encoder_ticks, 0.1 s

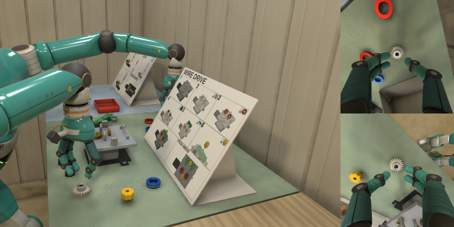R joints 101 64 -60 115 95 -98 -89, 456 -153 64, -1 0 -100, -95 31 1, 30, tips 0 -24 145, 12 23 147, -12 23 147. L joints 119 69 -97 60 -71 84 10, 628 388 65, -1 0 -100, 100 -6 -1, 30, tips 0 24 146, 12 -23 146, -12 -23 146. Torso joints 390. Base. Camera 740 -748 444, -10 94 -33, 99 12 4
3197,2778,1369,3351,3125,937,1041,30,0,-24,145,12,23,147,-12,23,147,3398,2836,941,2725,1243,3008,2165,30,0,24,146,12,-23,146,-12,-23,146,390,0,0,2048

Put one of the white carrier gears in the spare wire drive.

3197,2777,1369,3352,3125,937,1045,30,0,-24,145,12,23,147,-12,23,147,3395,2832,940,2717,1243,3006,2172,30,0,24,146,12,-23,146,-12,-23,146,390,0,0,2048
